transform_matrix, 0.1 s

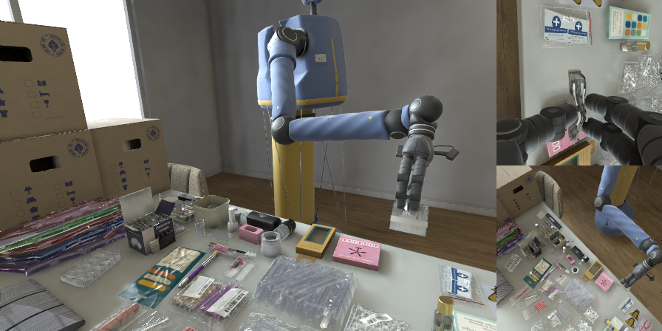R 939 -550 145, 20 -54 -82, 29 -76 57, 5, tips 0 -13 176, 15 15 177, -15 14 178. Camera 1288 -1219 444, -83 49 -26, 53 85 -6
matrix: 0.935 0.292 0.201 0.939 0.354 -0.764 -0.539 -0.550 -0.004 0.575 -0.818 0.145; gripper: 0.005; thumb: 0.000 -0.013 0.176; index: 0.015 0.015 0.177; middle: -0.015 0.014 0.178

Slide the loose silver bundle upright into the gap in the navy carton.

matrix: 0.935 0.290 0.202 0.930 0.354 -0.770 -0.530 -0.573 0.002 0.568 -0.823 0.151; gripper: 0.000; thumb: 0.000 -0.006 0.173; index: 0.015 0.011 0.176; middle: -0.015 0.008 0.176
